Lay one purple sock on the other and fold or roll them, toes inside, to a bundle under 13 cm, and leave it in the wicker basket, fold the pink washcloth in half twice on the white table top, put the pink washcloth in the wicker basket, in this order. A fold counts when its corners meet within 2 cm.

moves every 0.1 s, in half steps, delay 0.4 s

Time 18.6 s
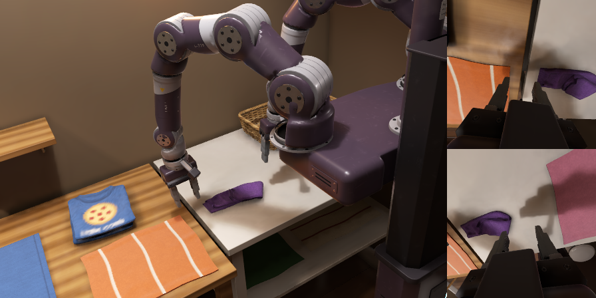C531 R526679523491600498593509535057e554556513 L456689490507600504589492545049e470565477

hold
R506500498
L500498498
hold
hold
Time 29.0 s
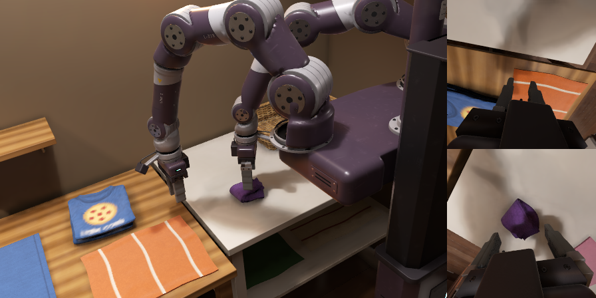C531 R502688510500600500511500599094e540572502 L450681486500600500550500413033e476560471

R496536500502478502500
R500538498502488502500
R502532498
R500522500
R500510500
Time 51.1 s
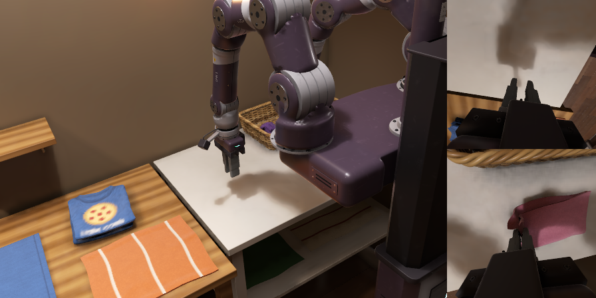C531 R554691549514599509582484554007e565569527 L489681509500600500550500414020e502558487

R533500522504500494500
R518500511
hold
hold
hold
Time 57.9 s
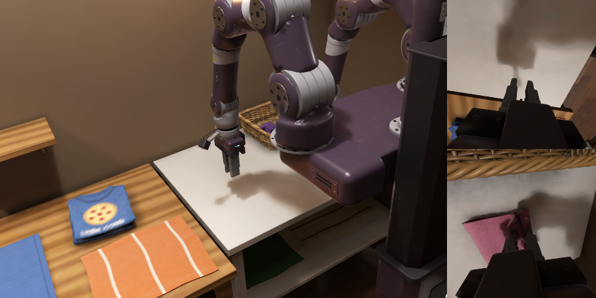C531 R585696570525596516580470552026e583576539 L489681509500600500550500414020e502558487

R502478508502520508511
R496476510499536514500
R494472510499548518516
R489482512499552520500
R485496511499552522516
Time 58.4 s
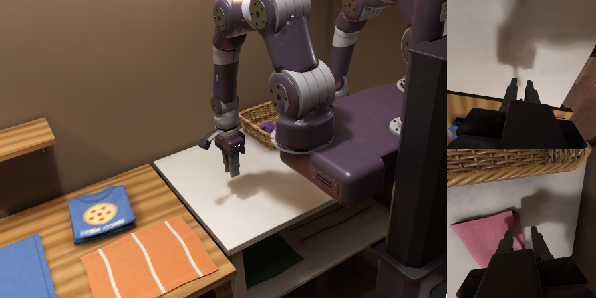C531 R590691574524596515582472549040e587571541 L489681510500600500550500414020e502558487

R486504509499552522500
R486506509499550522507
R488504507499540520500
R492502506499528516500
R498500502500514510500
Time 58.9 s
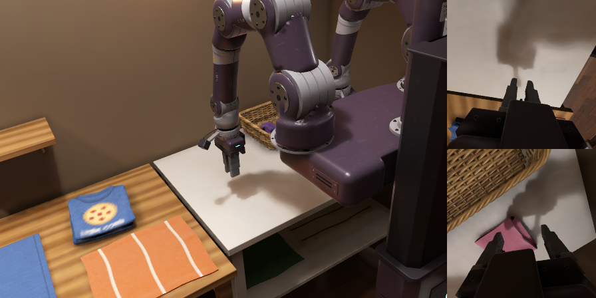C531 R588687577514599508598485515081e590566546 L489681509500600500550500414020e502558487

hold
hold
hold
hold
hold
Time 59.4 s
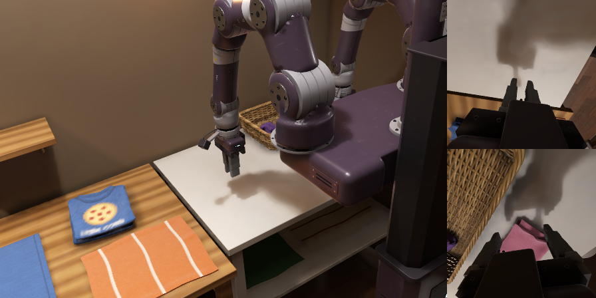C531 R585688580500600504597501477090e594567550 L489681510500600500550500414020e502558487

R498498496
hold
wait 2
R496504490498500500472
R491510482496500500460
R487516475496500498460
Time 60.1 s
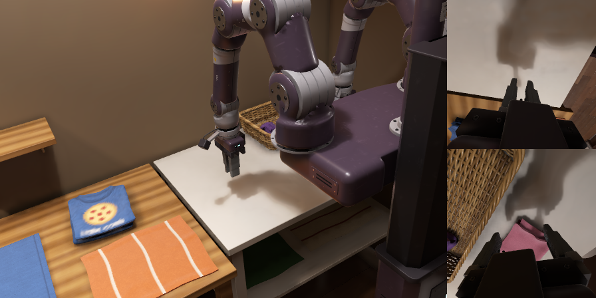C531 R585688579499600504597502477090e593567550 L489681510500600500550500414020e502558487

R485522473496500498468
R491528482496500500500
R498530492
R506528494
R508524496
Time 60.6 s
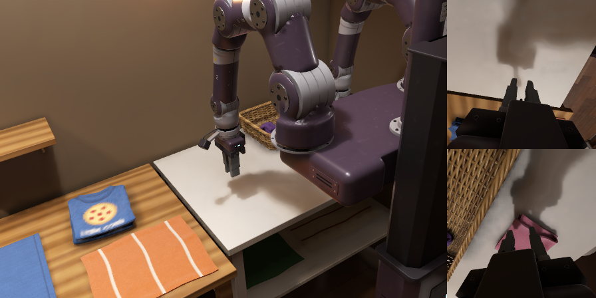C531 R583691576500600501597500477020e592568549 L489681510500600500550500414020e502558487

R508518496
R508512498
R506508496
R504502496
R504486496
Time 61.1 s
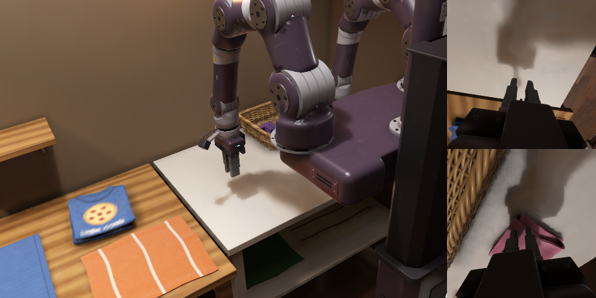C531 R583699574500600500597500477018e590575551 L489681510500600500550500414020e502558487

R504470498500500500537
R504456510502500500500
R505452520504500500540
R507462524504500500536
R505474522504500500500
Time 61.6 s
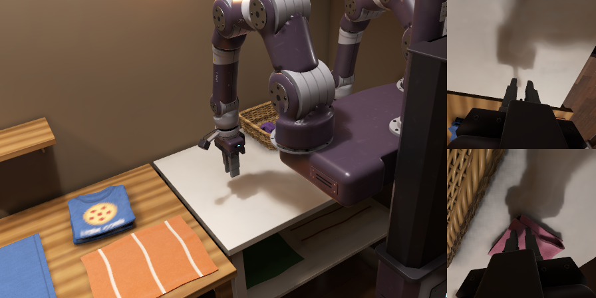C531 R583699574500600500597500477018e591575551 L489681509500600500550500414020e502558487

R503484512504500500500
R502494504
hold
R500498498
R500498498500502500493
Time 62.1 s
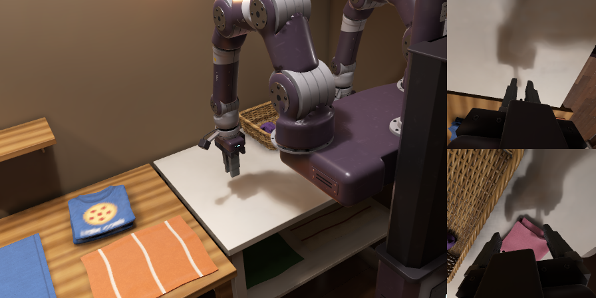C531 R585688579499600504597502477090e593567550 L489681510500600500550500414020e502558487

R498500500498512502500
R496504500498526502483
R492508502498544502500
R490510504498556502483
R490508504496562502500
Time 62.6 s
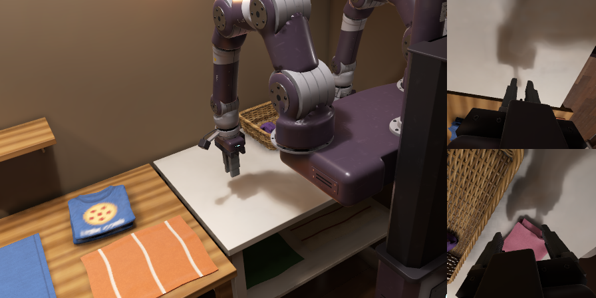C531 R585688579499600504597502475083e593567550 L489681509500600500550500414020e502558487

R490510502496562500486
R490512506498556500500
R492518502498550500500
R494526500498532500500
R498532500500512502500
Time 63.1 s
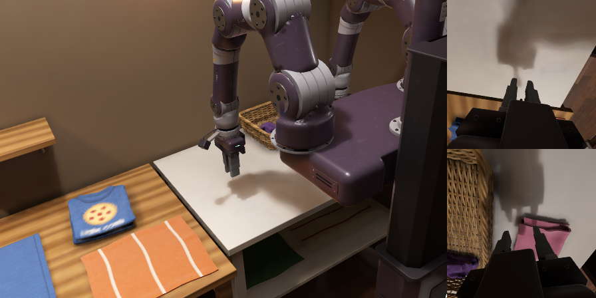C531 R582691581499600501575501433036e592570551 L489681510500600500550500414020e502558487

R500528500502504502500
R500520498
R502510494
R504502492500498500488
R507502488
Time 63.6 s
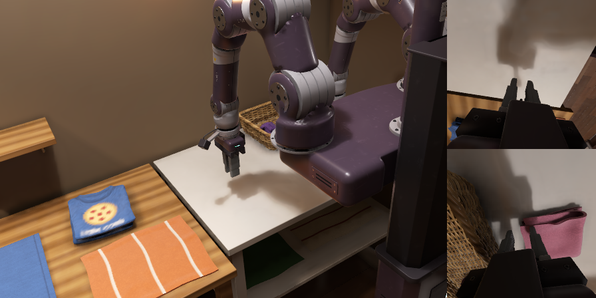C531 R581698581500600499550500414034e590577553 L489681510500600500550500414020e502558487

R507500488500500500489
R507502486
R507502488500500500494
R506500490500500500494
R504500492
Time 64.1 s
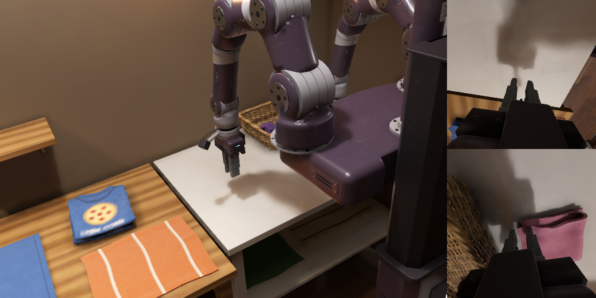C531 R582700580500600500551500414012e590579553 L489681509500600500550500414020e502558487

R504498492
R504494494
R502488494
R502484496
R502486496
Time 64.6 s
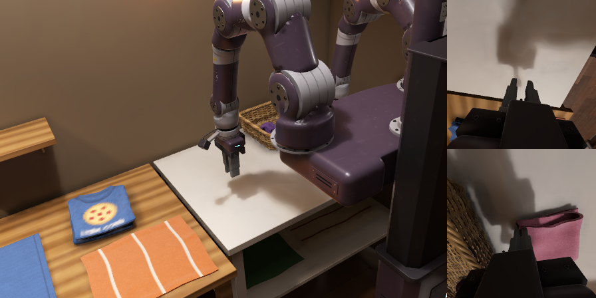C531 R582700579500600500550500414004e591578553 L489681509500600500550500414020e502558487

R502488496
hold
hold
hold
R504500500
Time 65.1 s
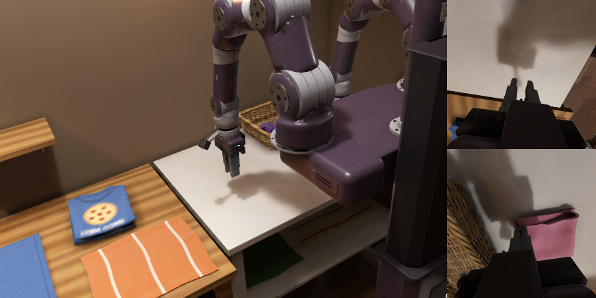C531 R583697578500600500550500414004e591575552 L489681510500600500550500414020e502558487

R508502502
R510506502
R510512502
R508512502
R506508500502500500512
R504504498
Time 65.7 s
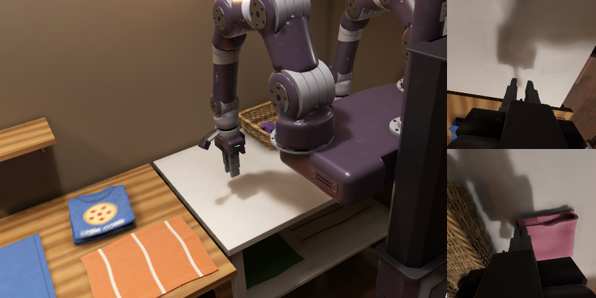C531 R584697578500600500550500414004e592575552 L489681510500600500550500414020e502558487

hold
hold
R500500500500500500509
R494498510
R487494519500500500504
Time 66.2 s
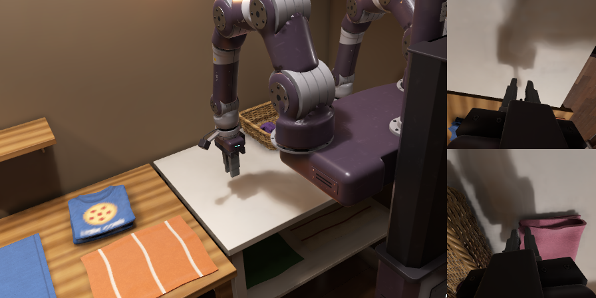C531 R585699579500600500550500414015e593577553 L489681510500600500550500414020e502558487

R487482521
R489472516500498500506
R496468504500490500500
R504468492502480500513
R509468486502468500500
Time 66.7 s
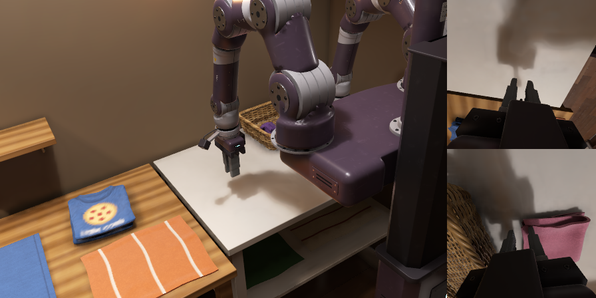C531 R584699582500600500550500413028e592578553 L489681509500600500550500414020e502558487

R509472486502458500517
R507480488502450500500
R507490488502446498516
R507496488504444498500
R504496490504446498510
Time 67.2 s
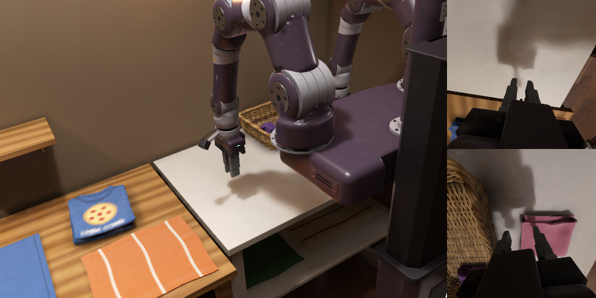C531 R584690582500600501566501425061e593571552 L489681509500600500550500414020e502558487

R504496490502456498500
R504496492502468500500
R502498496502482500500
hold
hold
